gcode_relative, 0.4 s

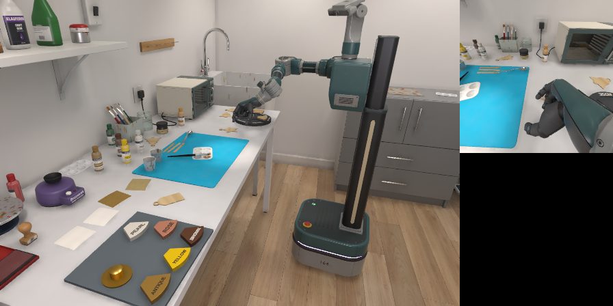R 499 215 79, 11 56 -82, 98 -19 1, 38, tips 15 10 124, 15 83 126, 6 43 74, -10 40 66, -22 39 59. Base. Camera -12 1558 554, 35 -84 -41, -92 -39 1

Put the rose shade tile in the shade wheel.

G91 G1 X5.1 Y50.0 Z-2.0 A-0.1 B0.3 C-2.2 S38.1
